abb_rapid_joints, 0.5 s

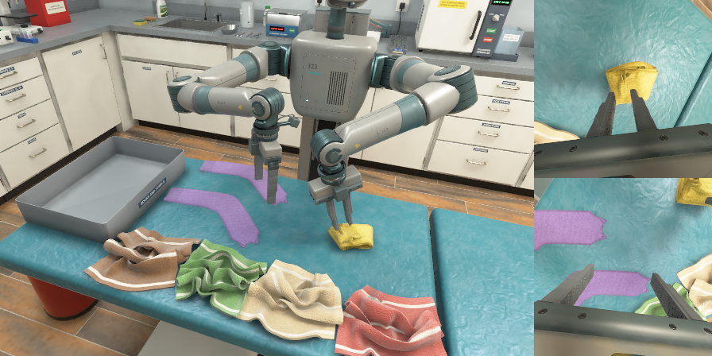R joints 86 24 -77 97 87 -101 127, 608 -80 130, -1 0 -100, 81 59 -1, 111. L joints 105 19 -118 84 108 -86 91, 630 157 82, -16 25 -96, -52 80 30, 30. Torso joints 567. Base. Camera 1402 169 724, -79 -24 -56, -31 95 3
T_ROB_R: MoveAbsJ [85.6,24.0,-77.5,97.3,87.3,-101.3,126.8], vmax, fine, tool0;
T_ROB_R: g_MoveTo 111.4;
T_ROB_L: MoveAbsJ [104.6,18.9,-117.7,84.2,107.6,-86.4,91.4], vmax, fine, tool0;
T_ROB_L: g_MoveTo 29.7;
Set_torso [566.9];
Set_base [0.0,0.0,0.0];

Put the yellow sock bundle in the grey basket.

T_ROB_L: MoveAbsJ [110.9,39.3,-115.0,104.1,101.9,-80.3,79.4], vmax, fine, tool0;
Set_base [-0.1,-0.2,0.0];
